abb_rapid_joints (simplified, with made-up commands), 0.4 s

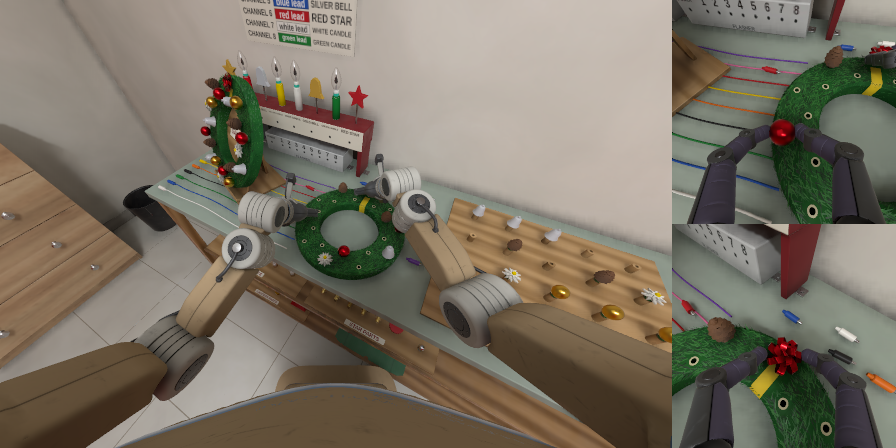R joints 39 -8 -20 67 7 -61 95, 640 -110 57, 70 12 -71, 17 -99 0, 39, tips 0 -28 146, 0 28 147. L joints 26 -1 -32 97 16 -75 96, 545 98 70, 69 -15 -71, -21 -98 0, 23, tips 0 18 145, 0 -21 146. Torso joints 477. Base. Head 0 50. Camera 101 0 541, 64 0 -77, 0 -100 0
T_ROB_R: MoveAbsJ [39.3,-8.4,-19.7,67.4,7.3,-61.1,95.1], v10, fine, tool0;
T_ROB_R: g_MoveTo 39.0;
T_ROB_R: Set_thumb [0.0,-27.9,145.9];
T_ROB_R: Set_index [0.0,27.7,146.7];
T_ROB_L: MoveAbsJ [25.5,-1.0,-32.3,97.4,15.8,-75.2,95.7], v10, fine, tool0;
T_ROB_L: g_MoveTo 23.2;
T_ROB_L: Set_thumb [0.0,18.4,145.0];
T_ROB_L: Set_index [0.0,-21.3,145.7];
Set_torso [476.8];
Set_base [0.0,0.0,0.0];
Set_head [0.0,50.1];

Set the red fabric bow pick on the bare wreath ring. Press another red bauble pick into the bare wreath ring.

T_ROB_R: MoveAbsJ [39.1,-8.5,-19.7,66.4,7.4,-59.9,95.1], v20, fine, tool0;
T_ROB_R: g_MoveTo 36.1;
T_ROB_R: Set_thumb [0.0,-26.6,145.5];
T_ROB_R: Set_index [0.0,25.6,146.0];
T_ROB_L: g_MoveTo 8.2;
T_ROB_L: Set_thumb [0.0,-12.8,127.1];
T_ROB_L: Set_index [0.0,25.7,115.8];
